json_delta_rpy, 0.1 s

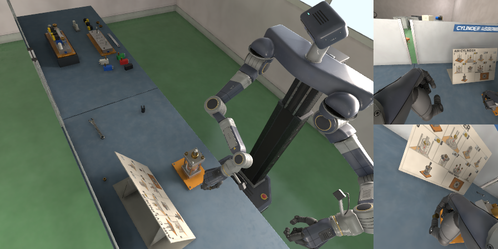R 513 77 53, 1 0 -100, 92 -39 1, 2, tips 18 34 106, 18 58 108, 7 43 70, -10 40 62, -21 40 56. L 484 399 311, 10 -61 -79, -98 -18 1, 9, tips 18 -30 106, 18 -64 107, 6 -43 74, -10 -40 66, -22 -39 59. Base. Camera 999 371 1122, -44 -48 -76, -82 57 11

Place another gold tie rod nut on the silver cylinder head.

{"right": {"position": {"x": -18.2, "y": -6.5, "z": 11.2}, "grip": 0.00, "middle": {"middle_x": 0.0, "middle_y": 0.1, "middle_z": -1.7}, "ring": {"ring_x": 0.0, "ring_y": 0.0, "ring_z": -1.6}, "little": {"little_x": -0.2, "little_y": -0.1, "little_z": -1.2}}}
